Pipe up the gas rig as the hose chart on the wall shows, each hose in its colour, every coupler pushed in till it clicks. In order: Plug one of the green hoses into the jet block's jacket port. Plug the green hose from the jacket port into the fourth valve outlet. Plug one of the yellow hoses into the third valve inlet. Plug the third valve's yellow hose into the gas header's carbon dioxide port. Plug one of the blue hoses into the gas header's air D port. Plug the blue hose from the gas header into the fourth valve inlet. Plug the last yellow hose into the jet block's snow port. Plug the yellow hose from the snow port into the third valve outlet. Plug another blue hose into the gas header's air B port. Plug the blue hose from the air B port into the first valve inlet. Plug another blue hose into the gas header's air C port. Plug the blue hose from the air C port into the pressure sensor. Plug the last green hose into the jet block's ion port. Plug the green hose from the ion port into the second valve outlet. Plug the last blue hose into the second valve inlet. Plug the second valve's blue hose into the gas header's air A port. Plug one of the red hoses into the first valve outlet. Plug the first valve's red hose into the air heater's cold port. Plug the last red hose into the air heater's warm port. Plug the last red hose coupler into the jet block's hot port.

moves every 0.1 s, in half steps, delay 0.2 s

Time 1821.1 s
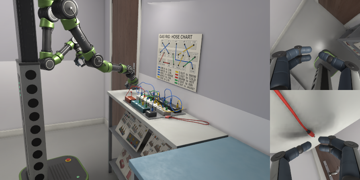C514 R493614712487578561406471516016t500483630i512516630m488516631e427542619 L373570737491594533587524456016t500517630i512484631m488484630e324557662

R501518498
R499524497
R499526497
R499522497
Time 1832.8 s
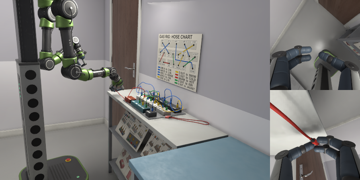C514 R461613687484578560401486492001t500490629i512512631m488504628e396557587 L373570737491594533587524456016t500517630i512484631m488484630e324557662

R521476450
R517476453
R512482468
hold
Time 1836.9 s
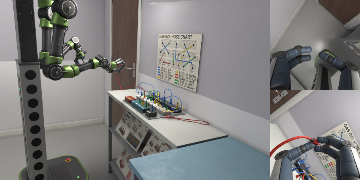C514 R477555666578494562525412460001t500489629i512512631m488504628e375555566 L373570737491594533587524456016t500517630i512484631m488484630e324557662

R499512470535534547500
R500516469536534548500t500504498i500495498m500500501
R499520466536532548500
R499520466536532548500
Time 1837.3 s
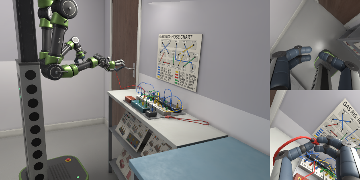C514 R478557661588505546537431438001t500489629i512512631m488504628e375555564 L373570737491594533587524456016t500517630i512484631m488484630e324557662

R499524463536532548500
R499526463536532548500
R497530462536532548500
R497532462536532548500
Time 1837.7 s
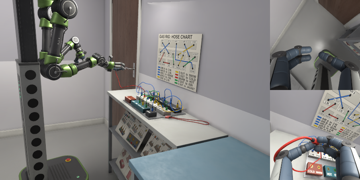C514 R478561655592522532539456419001t500490629i512513631m488504629e373554563 L373570737491594533587524456016t500517630i512484631m488484630e324557662

R495536461536532548500
R493542461536530548500
R488554458536530548500
R483570458535528547500
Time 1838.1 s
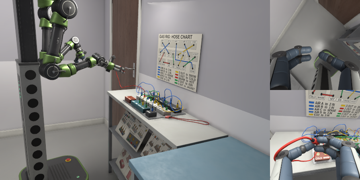C514 R478567648587544521530488405001t500490629i512513631m488504629e370553563 L373570737491594533587524456016t500517630i512484631m488484630e324557662

R478588460531526540500
R477602466527522534500
R483612476523518530500
R491614482520514526500
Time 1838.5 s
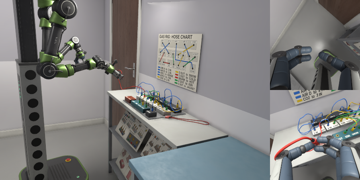C514 R476578642578560519516510402001t500490629i512513631m488504629e367552562 L373570737491594533587524456016t500517630i512484631m488484630e324557662

R500600491518512523500
R505578496514510516500
R505546498
R501522498
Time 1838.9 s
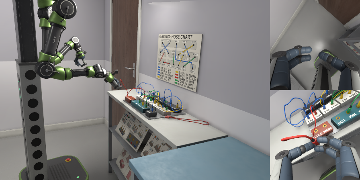C514 R473596639569569520505524403001t500490629i512513631m488504629e364552563 L373570737491594534587524456016t500517630i512484631m488484630e324557662

hold
hold
R498500499
hold
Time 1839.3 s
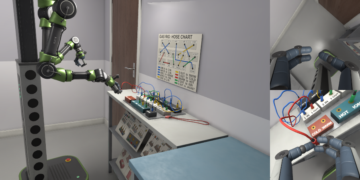C514 R474602639567571521501527404001t500490629i512513631m488504629e365552564 L373570737491594533587524456016t500517630i512484631m488484630e324557662

hold
hold
hold
hold
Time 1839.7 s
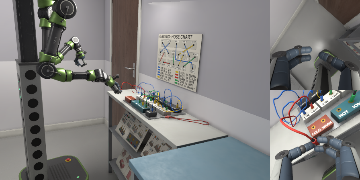C514 R474602639567571521501527404001t500490629i512513631m488504629e365552564 L373570737491594533587524456016t500517630i512484631m488484630e324557662

R514500503503502499500
R532504507
R546506512505504498500
R550508512504504497500
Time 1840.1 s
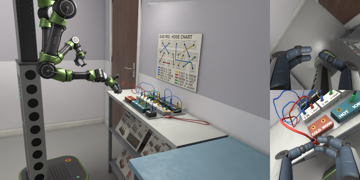C514 R474602639567571521501528404001t500490629i512513631m488504629e366552564 L373570737491594533587524456016t500517630i512484631m488484630e324557662

R550508512506504496500
R550508512507504495500
R547510513507506495500
R546514512507506495500
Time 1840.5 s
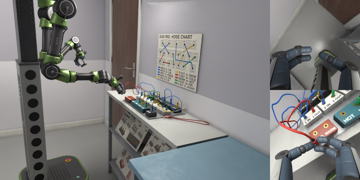C514 R483604642569569522499531405001t500490629i512513631m488504629e373555570 L373570737491594533587524456016t500517630i512484631m488484630e324557662

R539514511510508494500
R529516510510508494500
R517514506507506495500
R507512504
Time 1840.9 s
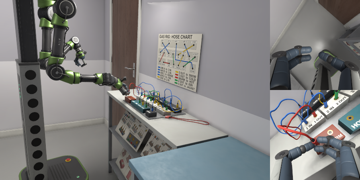C514 R490606644571567522497534406001t500490629i512513631m488504629e377556573 L373570737491594533587524456016t500517630i512484631m488484630e324557662

R504510502
R501510503
R499510502498500504500
R496508500498500508500
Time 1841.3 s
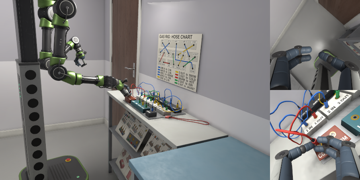C514 R493608645573564522495537407001t500490629i512513631m488504629e379557574 L373570737491594533587524456016t500517630i512484631m488484630e324557662

R494506499496500512500
R493504496495500513500t500504498i500493497m500499500
R495504497496500512500t500505497i500492497m500499500
Rt500506496i500491496m500499499
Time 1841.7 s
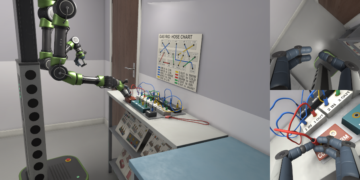C514 R492610645571568521494536407000t500490629i512513631m488503629e380557574 L373570737491594533587524456016t500517630i512484631m488484630e324557662

Rt500507496m500499499
Rt500507496i500489494m500498499
Rt500508496i500488493
Rt500507496
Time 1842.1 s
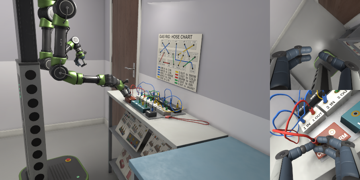C514 R492610645568571520492534406000t500492627i512513632m488502628e380557575 L373570737491594533587524456016t500517630i512484631m488484630e324557662

Ri500487492m500498499
R498500499
hold
R498500499500500500500
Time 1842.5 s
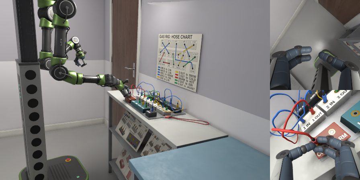C514 R492610645567571520492534406000t500493627i512513632m488501627e380557575 L373570737491594533587524456016t500517630i512484631m488484630e324557662

R498500499496500507500
R498500499494500517500
R498498499492500525500
R498500499491500527500
R497502496493500519500
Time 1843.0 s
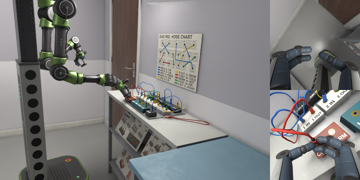C514 R492610645565573519491532406000t500493627i512513632m488501627e381557575 L373570737491594534587524456016t500517630i512484631m488484630e324557662

R497504496495500511500
R495504497
R493504501t500506497i500486491m500497499
hold
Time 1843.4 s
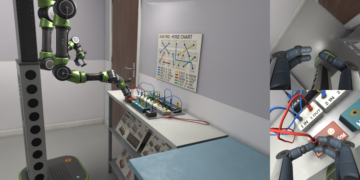C514 R492610644556581516488527404000t500492627i512513632m488501627e384557577 L373570737491594533587524456016t500517630i512484631m488484630e324557662

R496502503
hold
R499502502
R497502501
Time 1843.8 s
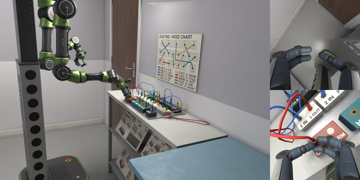C514 R492611644556582515488527404000t500492627i512513632m488500628e384557577 L373570737491594534587524456016t500517630i512484631m488484630e324557662

hold
hold
R496504500t500512493i500482487m500494495
R496508500t500517488i500478483m500490492
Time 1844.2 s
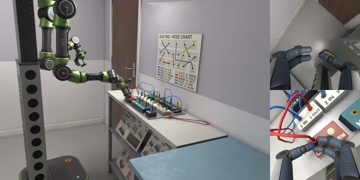C514 R492611644556582515488526404000t500492627i512513632m488500628e384557577 L373570737491594534587524456016t500517630i512484631m488484630e324557662

Ri500477482m500490492
hold
Rt500517488i500476482m500491494
hold
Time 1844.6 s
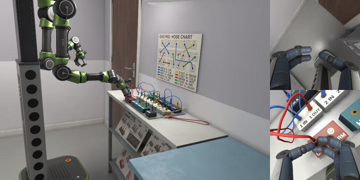C514 R492611644556582515488527404000t500493627i512513632m488498626e384557577 L373570737491594534587524456016t500517630i512484631m488484630e324557662

hold
R496508500
R496512500
hold
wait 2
